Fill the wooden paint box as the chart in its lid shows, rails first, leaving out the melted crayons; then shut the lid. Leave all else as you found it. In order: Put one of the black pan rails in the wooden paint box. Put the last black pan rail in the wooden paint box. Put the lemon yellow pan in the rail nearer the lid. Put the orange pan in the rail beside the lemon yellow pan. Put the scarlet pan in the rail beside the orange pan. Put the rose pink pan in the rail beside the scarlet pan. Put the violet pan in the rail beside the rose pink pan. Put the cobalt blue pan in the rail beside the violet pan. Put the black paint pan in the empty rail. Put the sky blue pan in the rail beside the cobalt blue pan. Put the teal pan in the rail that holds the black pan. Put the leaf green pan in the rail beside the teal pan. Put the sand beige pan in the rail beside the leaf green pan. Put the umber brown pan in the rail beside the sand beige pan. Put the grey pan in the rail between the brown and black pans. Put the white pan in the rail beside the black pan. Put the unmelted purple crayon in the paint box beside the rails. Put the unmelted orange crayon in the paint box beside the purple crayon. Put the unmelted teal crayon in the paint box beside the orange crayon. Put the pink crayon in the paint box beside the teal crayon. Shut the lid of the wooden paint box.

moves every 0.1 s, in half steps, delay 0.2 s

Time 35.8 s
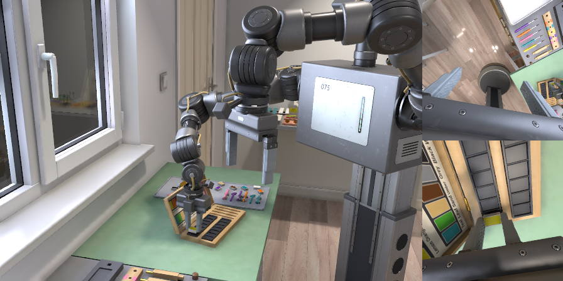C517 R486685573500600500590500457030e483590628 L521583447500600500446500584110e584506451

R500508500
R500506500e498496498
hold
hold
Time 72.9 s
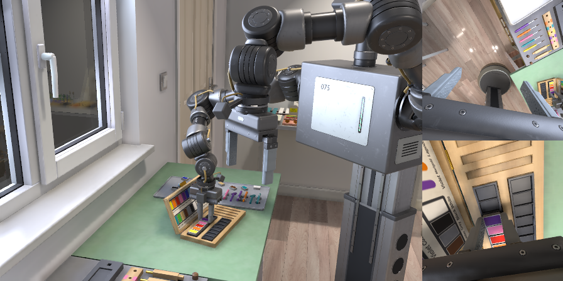C517 R496687594500600500590500457030e491591649 L521583447500600500446500584110e584506451

hold
R500500500500500500511
R500498500
hold
hold
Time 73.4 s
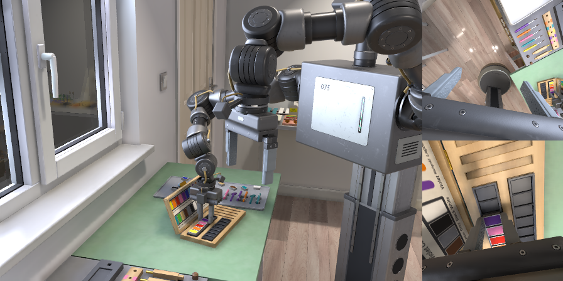C517 R496688594500600500590500457032e491591649 L521583447500600500446500584110e584506451

R500494500
R500486500
R506474510
R517462525
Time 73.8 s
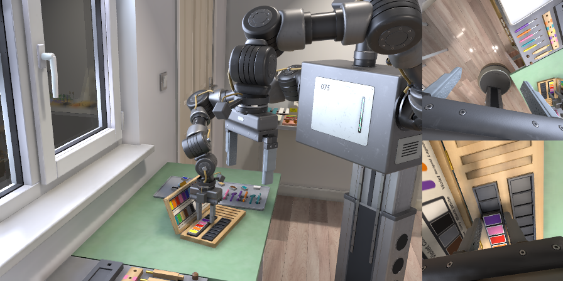C517 R496687594500600500590500457041e491591649 L521583447500600500446500584110e584506451

R530462549500502500500
R545476574
R553490590500504500500e541468581
R557496596
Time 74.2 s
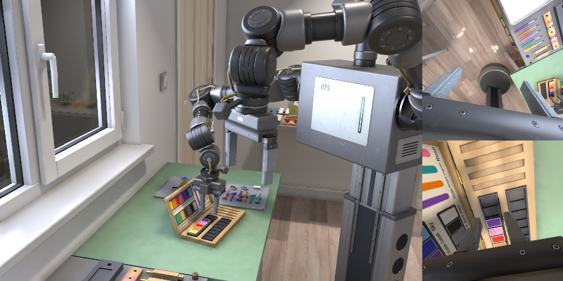C517 R500680601500600500590500456041e492587655 L521583447500600500446500584110e584506451

R555498596
R553500598500502500500
R544500601500504500500
R530500605
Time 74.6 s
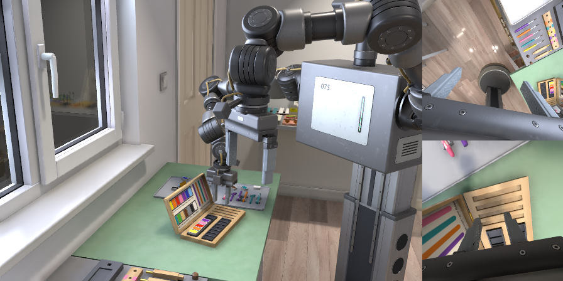C517 R512679620500600500589500455041e502581672 L521583447500600500446500584110e584506451

R506500608500504500500
R482500605
R460498601500504500500
R443498594
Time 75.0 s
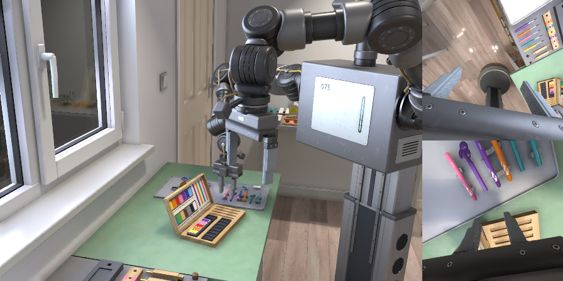C517 R516680642500600500588500452041e515569687 L521583447500600500446500584110e584506451

R435500590500502500500
R433500586500502500500
R431500586500504500500e512492510
R431498584500504500500e508498504
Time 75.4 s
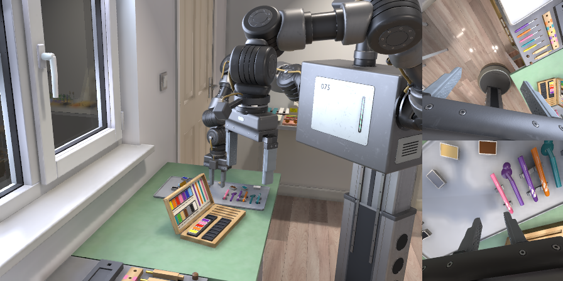C517 R505680661500600500587500451041e523559692 L521583447500600500446500584110e584506451

R431498584e500508502
R431500586502502500500e492510496
R429500587502504502500
R431500586500504500500
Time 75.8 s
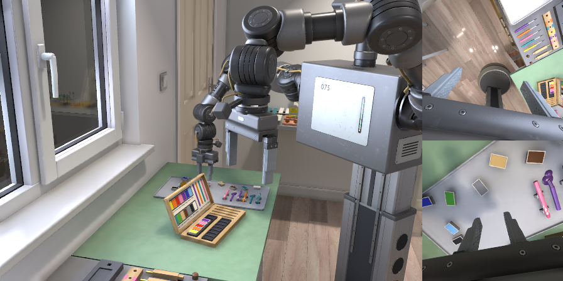C517 R491679678500600500586499449041e524559693 L521583447500600500446500584110e584506451

R433502584500504500500
R433506582
R442514572502502502500
R456526556502502502500
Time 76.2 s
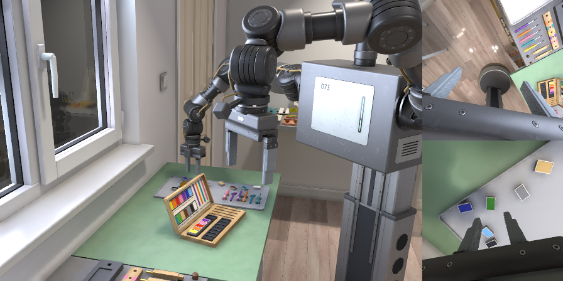C517 R477680696501600499585499447041e520563691 L521583447500600500446500584110e584506451

R471532537
R487528518
R496518506
hold
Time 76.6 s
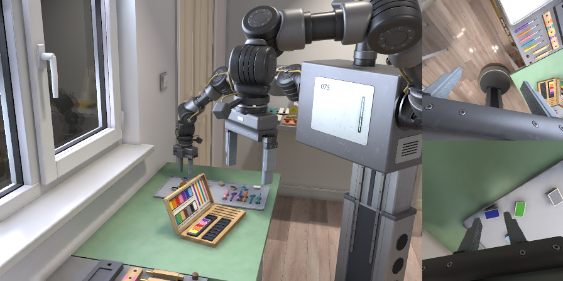C517 R469685706500600499584500446041e513572685 L521583447500600500446500584110e584506451

hold
hold
hold
R500508496
